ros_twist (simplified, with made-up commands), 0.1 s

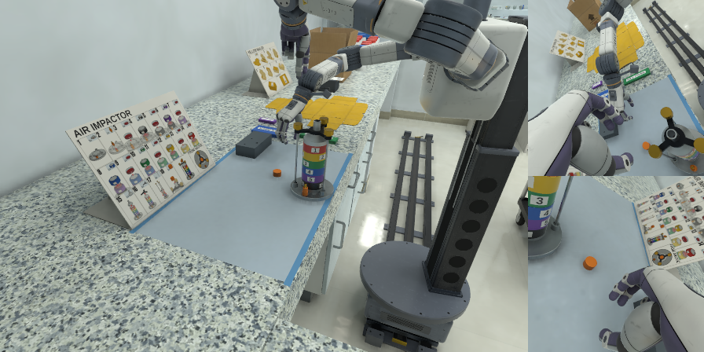R 569 67 90, 0 0 -100, 61 79 0, 41, tips 15 19 124, 24 75 125, 6 75 125, -10 40 67, -21 39 60. L 513 281 379, -1 0 -100, -4 100 0, 40, tips 15 -19 124, 24 -74 125, 6 -74 125, -10 -40 66, -21 -39 60. Base. Camera 390 1183 567, 21 -84 -49, -97 -24 0

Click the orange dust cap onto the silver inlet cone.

right_twist: {linear: {x: 0.020, y: 0.104, z: -0.020}, angular: {x: 0.00, y: -0.02, z: 0.03}}
right_gripper: {position: 0.041}
right_thumb: {thumb_x: 0.000, thumb_y: 0.000, thumb_z: 0.000}
right_index: {index_x: 0.000, index_y: 0.000, index_z: 0.000}
right_middle: {middle_x: 0.000, middle_y: 0.000, middle_z: 0.000}
right_ring: {ring_x: 0.000, ring_y: 0.000, ring_z: 0.000}
right_little: {little_x: 0.000, little_y: 0.000, little_z: 0.000}
left_twist: {linear: {x: 0.000, y: 0.000, z: 0.084}, angular: {x: 0.02, y: -0.07, z: 0.70}}
left_gripper: {position: 0.040}
left_thumb: {thumb_x: 0.000, thumb_y: 0.000, thumb_z: 0.000}
left_index: {index_x: 0.000, index_y: 0.000, index_z: 0.000}
left_middle: {middle_x: 0.000, middle_y: 0.000, middle_z: 0.000}
left_ring: {ring_x: 0.000, ring_y: 0.000, ring_z: 0.000}
left_little: {little_x: 0.000, little_y: 0.000, little_z: 0.000}
cmd_vel: {linear: {x: 0.000, y: 0.000}, angular: {z: 0.00}}
